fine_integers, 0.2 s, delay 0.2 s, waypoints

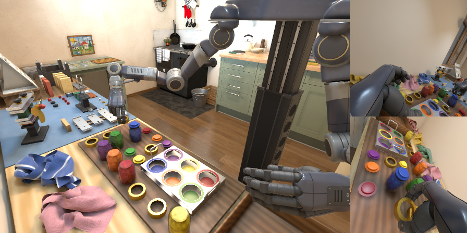R 503 -419 93, 2 1 -100, 42 91 1, 50, tips 15 14 124, 24 79 125, 6 78 125, -10 41 57, -21 40 52. L 436 250 237, 6 -92 -39, -95 7 -31, 76, tips 15 -1 124, 21 -92 126, 4 -92 125, -12 -93 122, -27 -94 107. Base. Camera 757 375 524, -52 -72 -47, -81 59 0
50294,-41899,9285,6652,30562,162,4963,1487,1373,12448,2419,7875,12534,562,7796,12498,-971,4111,5710,-2127,4017,5217,43627,24953,23700,13279,-17584,12206,7601,1514,-141,12418,2097,-9247,12559,409,-9237,12529,-1241,-9318,12156,-2727,-9376,10729,0,0,0

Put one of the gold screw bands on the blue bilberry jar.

48949,-33521,14285,239,31331,-1431,3562,1771,4848,11530,2195,5910,12140,622,6047,12001,-971,4199,5631,-2087,4006,5263,43634,25034,23707,13276,-17607,12158,7566,1530,-227,12433,2092,-9254,12556,407,-9303,12530,-1247,-9337,12164,-2719,-9383,10726,31,28,-1
